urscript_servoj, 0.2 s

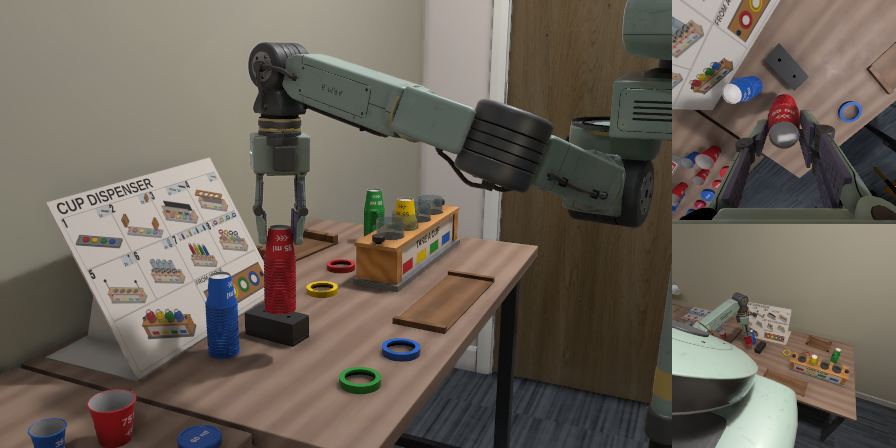R joints -80 107 77 93 75 102 35, 670 271 206, 1 4 -100, -78 -63 -3, 40. Torso joints 618. Base. Camera 125 1189 507, 42 -87 -26, -90 -44 -1
servoj([-1.3889, 1.8630, 1.3428, 1.6154, 1.3012, 1.7730, 0.6051])
rq_move(171)
set_torso([0.618])
set_base([0.000, 0.000, 0.0000])

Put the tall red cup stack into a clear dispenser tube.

servoj([-1.3670, 1.8904, 1.2864, 1.7440, 1.2363, 1.7880, 0.5656])
rq_move(174)
